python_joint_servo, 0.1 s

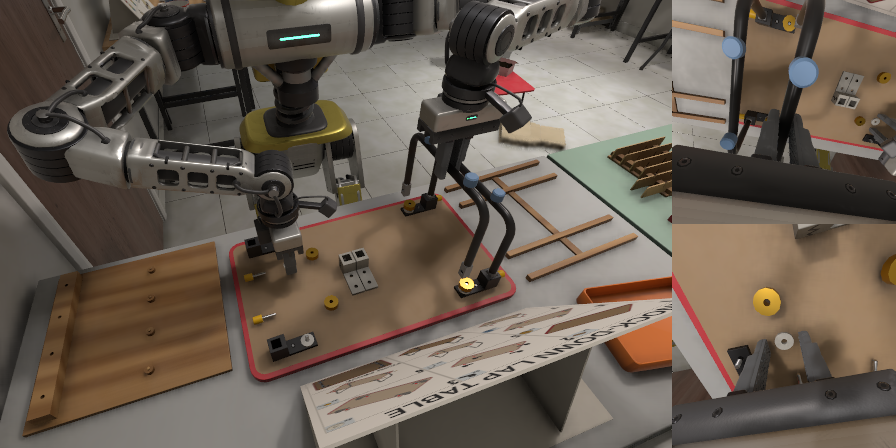R joints 84 35 -106 115 77 -75 -10, 357 -103 30, 0 0 -100, 100 6 0, 34. L joints 108 47 -96 113 -76 92 -112, 396 175 217, 0 0 -100, 6 -100 0, 13. Torso joints 375. Base. Camera 813 -124 591, -67 17 -72, 27 96 -2
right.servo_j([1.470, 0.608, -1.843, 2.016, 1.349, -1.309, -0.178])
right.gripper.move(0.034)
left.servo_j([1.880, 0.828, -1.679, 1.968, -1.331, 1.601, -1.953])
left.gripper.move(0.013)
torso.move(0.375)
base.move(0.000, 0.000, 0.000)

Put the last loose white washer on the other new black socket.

right.servo_j([1.459, 0.606, -1.849, 2.009, 1.336, -1.301, -0.177])
left.gripper.move(0.000)
